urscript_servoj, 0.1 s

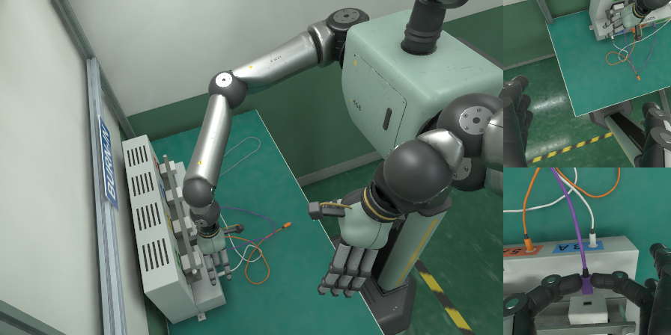R joints 83 3 -106 64 -70 -4 62, 593 0 156, 9 0 -100, 1 100 0, 7, tips 0 -14 128, 23 78 145, 0 11 130, -23 77 145. L joints 10 120 30 141 -65 36 -127, 378 270 546, 32 -18 -93, -36 -93 5, 126, tips 0 76 145, 23 -74 147, 0 -74 147, -23 -74 147. Torso joints 890. Base. Camera 555 506 1110, -15 -63 -76, -94 33 -10
servoj([1.4444, 0.0576, -1.8471, 1.1237, -1.2170, -0.0717, 1.0894]) # right
rq_move(240) # right
set_thumb([0.000, -0.014, 0.128]) # right
set_index([0.023, 0.078, 0.145]) # right
set_middle([0.000, 0.011, 0.130]) # right
set_ring([-0.023, 0.077, 0.145]) # right
servoj([0.1737, 2.0954, 0.5207, 2.4659, -1.1282, 0.6278, -2.2145]) # left
rq_move(0) # left
set_thumb([0.000, 0.076, 0.145]) # left
set_index([0.023, -0.074, 0.147]) # left
set_middle([0.000, -0.074, 0.147]) # left
set_ring([-0.023, -0.074, 0.147]) # left
set_torso([0.890])
set_base([0.000, 0.000, 0.0000])

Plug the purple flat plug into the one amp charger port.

servoj([1.4442, 0.0656, -1.8462, 1.1234, -1.2053, -0.0744, 1.0809]) # right
rq_move(255) # right
set_thumb([0.000, 0.001, 0.118]) # right
set_middle([0.000, -0.014, 0.110]) # right
servoj([0.1717, 2.0978, 0.5228, 2.4658, -1.1259, 0.6279, -2.2121]) # left
